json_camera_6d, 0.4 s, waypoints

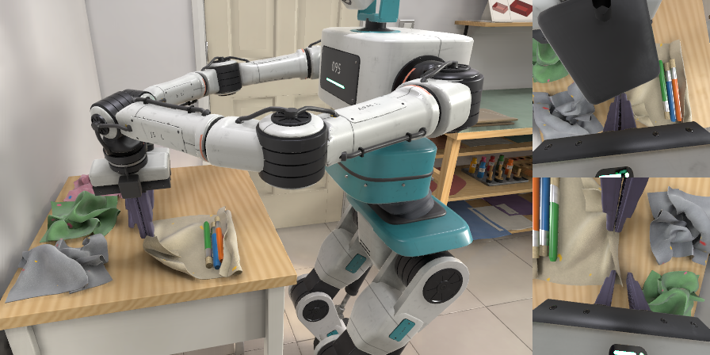R -283 98 876, -7 95 29, -98 -1 -19, 25. L -238 104 774, -1 78 62, 98 -10 14, 2. Base. Camera 1270, 0 -91 -41
{"right": {"position": [-0.283, 0.098, 0.876], "rotation": [0.179, 0.302, -0.936, -0.981, -0.011, -0.192], "gripper": 0.025}, "left": {"position": [-0.238, 0.104, 0.774], "rotation": [-0.178, -0.612, 0.770, 0.984, -0.105, 0.144], "gripper": 0.002}, "base": [0.000, 0.000, 0.000]}

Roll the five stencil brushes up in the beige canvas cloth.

{"right": {"position": [-0.281, 0.097, 0.878], "rotation": [0.179, 0.304, -0.936, -0.982, -0.007, -0.190], "gripper": 0.011}, "left": {"position": [-0.238, 0.104, 0.774], "rotation": [-0.177, -0.612, 0.771, 0.984, -0.104, 0.144], "gripper": 0.000}, "base": [0.000, 0.000, 0.000]}
